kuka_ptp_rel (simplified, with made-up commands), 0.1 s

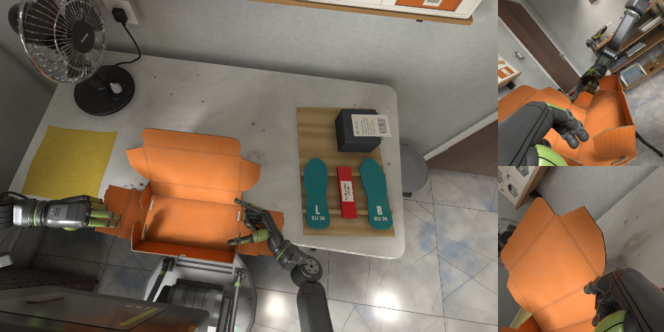R joints -30 29 -5 100 128 -45 -24, 281 -142 77, -2 100 -10, 100 1 -9, 70, tips 15 -11 124, 16 105 124, 6 43 74, -10 41 65, -21 39 59. L joints 58 81 -118 118 0 28 34, 228 190 89, 8 -47 -88, -17 86 -48, 46, tips 15 -16 124, 23 -77 125, 6 -77 125, -10 -41 66, -22 -39 60. Torso joints 455. Base. Camera 173 -187 809, 35 4 -94, 14 -99 1

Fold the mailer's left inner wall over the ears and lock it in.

R: PTP_REL {A1 0.01, A2 0.11, A3 -0.11, A4 0.01, A5 0.16, A6 0.10, A7 -0.10}
R: GRIP(63.6)
R: SET_thumb({thumb_x 0.0, thumb_y 8.2, thumb_z 0.8})
R: SET_index({index_x 0.9, index_y -5.6, index_z 1.5})
L: GRIP(46.1)
